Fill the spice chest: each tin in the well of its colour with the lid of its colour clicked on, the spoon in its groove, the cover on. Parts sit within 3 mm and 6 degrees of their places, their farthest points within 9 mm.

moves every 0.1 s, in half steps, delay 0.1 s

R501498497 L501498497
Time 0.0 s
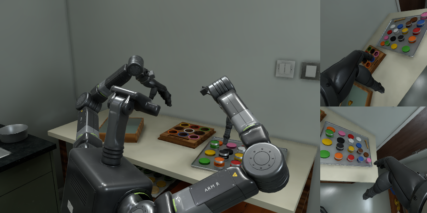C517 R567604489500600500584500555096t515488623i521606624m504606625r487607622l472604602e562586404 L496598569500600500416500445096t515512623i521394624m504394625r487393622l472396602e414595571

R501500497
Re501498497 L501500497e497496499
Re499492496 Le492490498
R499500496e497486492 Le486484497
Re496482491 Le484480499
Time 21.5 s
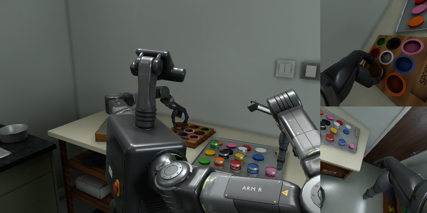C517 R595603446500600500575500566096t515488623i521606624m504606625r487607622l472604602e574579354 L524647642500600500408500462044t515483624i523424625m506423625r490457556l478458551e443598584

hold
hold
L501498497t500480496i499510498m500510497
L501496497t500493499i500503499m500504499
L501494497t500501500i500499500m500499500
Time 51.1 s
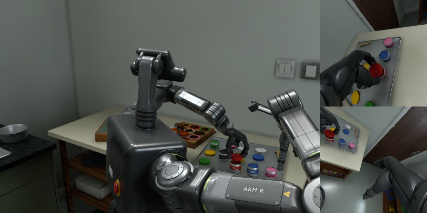C517 R596603446500600500575500566096t515488623i521606624m504606625r487607622l472604602e574579354 L578641530500600500404500472046t515483624i524422626m506422625r490458556l478458551e500582581

hold
L497510499
L497522499
L497528499
L498524501
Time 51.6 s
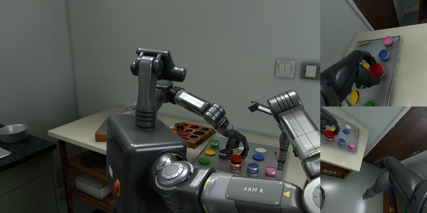C517 R596603446500600500575500566096t515488623i521606624m504606625r487607622l472604602e574579354 L578644530500600500404500472046t515483624i524422626m506422625r490458556l478458551e501583581

L498520501
L498516501
hold
L497502499
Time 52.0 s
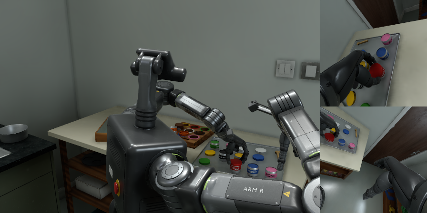C517 R596603446500600500575500566096t515488623i521606624m504606625r487607622l472604602e574579354 L578648530500600500404500472046t515483624i524422626m506422625r490458556l478458551e501585581

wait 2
Lt502481496i499509498m500510497
Lt503471492i498514497m499515495
Lt503470492i498515497m499516495r500499500
L498502501t503470492
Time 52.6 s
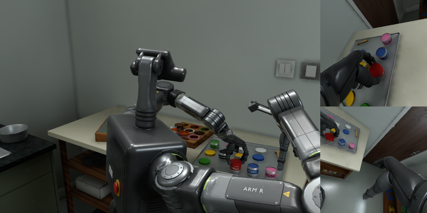C517 R596603446500600500575500566096t515488623i521606624m504606625r487607622l472604602e574579354 L578649530500600500404500472044t515482624i524423625m506423625r490458556l478458551e501586581

L498506501
L498510501
L497514499
L497518499
